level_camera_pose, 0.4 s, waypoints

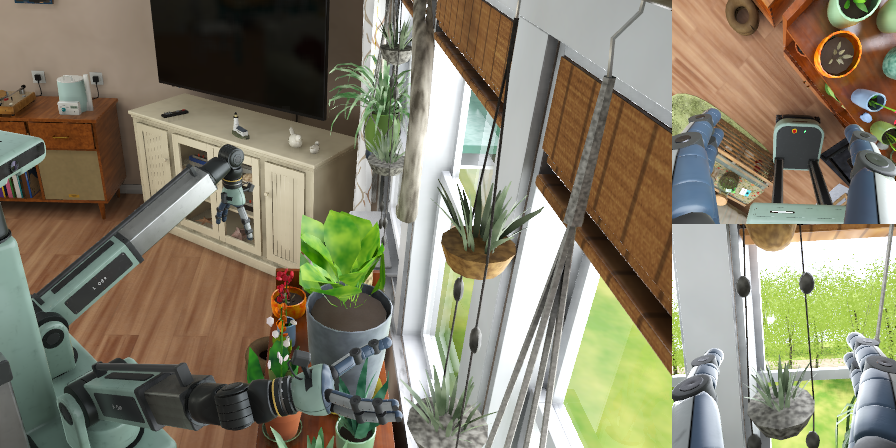R 99 653 709, 96 -29 0, 0 0 -100, 126, tips 0 -75 146, 12 74 147, -12 74 147. L -292 953 1697, 0 100 0, 72 0 -70, 126, tips 0 75 145, 12 -74 147, -12 -74 147. Camera 1258, 2 48 88, 100 -3 0
R525663427596471500500500400126t500500500i500500500m500500500 L427738674500600500572500430126t500500500i500500500m500500500

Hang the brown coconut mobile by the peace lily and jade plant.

R525640427 L427715674
